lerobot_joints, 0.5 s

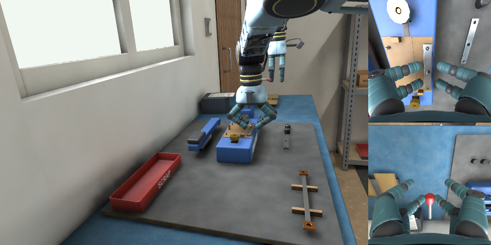R joints 124 36 -127 101 -66 71 128, 483 -162 164, 0 0 -100, -24 97 0, 57, tips 19 -37 131, 19 37 131, -19 16 131, -19 -16 131. L joints 106 40 -122 106 -83 66 -106, 461 165 66, 0 -1 -100, -97 -23 0, 22, tips 19 19 109, 19 -19 109, -19 -19 109, -19 19 109. Torso joints 682. Base. Camera 195 865 336, 56 -77 -30, -82 -56 -10
{"right_j1.pos": 123.5, "right_j2.pos": 36.4, "right_j3.pos": -127.1, "right_j4.pos": 101.5, "right_j5.pos": -66.0, "right_j6.pos": 70.5, "right_j7.pos": 128.4, "right_grip.pos": 51, "right_thumb_x.pos": 18.6, "right_thumb_y.pos": -36.9, "right_thumb_z.pos": 130.8, "right_index_x.pos": 18.6, "right_index_y.pos": 36.6, "right_index_z.pos": 130.8, "right_middle_x.pos": -18.6, "right_middle_y.pos": 15.9, "right_middle_z.pos": 130.7, "right_ring_x.pos": -18.6, "right_ring_y.pos": -15.7, "right_ring_z.pos": 130.7, "left_j1.pos": 106.4, "left_j2.pos": 39.8, "left_j3.pos": -122.4, "left_j4.pos": 105.5, "left_j5.pos": -83.1, "left_j6.pos": 65.8, "left_j7.pos": -105.8, "left_grip.pos": 20, "left_thumb_x.pos": 18.6, "left_thumb_y.pos": 18.8, "left_thumb_z.pos": 109.4, "left_index_x.pos": 18.6, "left_index_y.pos": -19.3, "left_index_z.pos": 109.3, "left_middle_x.pos": -18.6, "left_middle_y.pos": -19.1, "left_middle_z.pos": 109.2, "left_ring_x.pos": -18.6, "left_ring_y.pos": 18.8, "left_ring_z.pos": 108.9, "t1.pos": 682.3, "forward.pos": 0.0, "left.pos": 0.0, "turn_left.pos": 0.0}

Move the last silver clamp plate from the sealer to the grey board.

{"right_j1.pos": 123.5, "right_j2.pos": 36.3, "right_j3.pos": -127.1, "right_j4.pos": 101.5, "right_j5.pos": -66.0, "right_j6.pos": 70.5, "right_j7.pos": 128.4, "right_grip.pos": 52, "right_thumb_x.pos": 18.6, "right_thumb_y.pos": -37.0, "right_thumb_z.pos": 130.9, "right_index_x.pos": 18.6, "right_index_y.pos": 36.9, "right_index_z.pos": 130.8, "right_middle_x.pos": -18.6, "right_middle_y.pos": -1.0, "right_middle_z.pos": 124.1, "right_ring_x.pos": -18.6, "right_ring_y.pos": 1.3, "right_ring_z.pos": 123.5, "left_j1.pos": 105.6, "left_j2.pos": 39.4, "left_j3.pos": -122.9, "left_j4.pos": 104.8, "left_j5.pos": -84.2, "left_j6.pos": 65.0, "left_j7.pos": -105.7, "left_grip.pos": 18, "left_thumb_x.pos": 18.6, "left_thumb_y.pos": 16.4, "left_thumb_z.pos": 109.4, "left_index_x.pos": 18.6, "left_index_y.pos": -16.8, "left_index_z.pos": 109.3, "left_middle_x.pos": -18.6, "left_middle_y.pos": -16.7, "left_middle_z.pos": 109.1, "left_ring_x.pos": -18.6, "left_ring_y.pos": 16.3, "left_ring_z.pos": 108.9, "t1.pos": 682.3, "forward.pos": 0.0, "left.pos": 0.0, "turn_left.pos": 0.0}
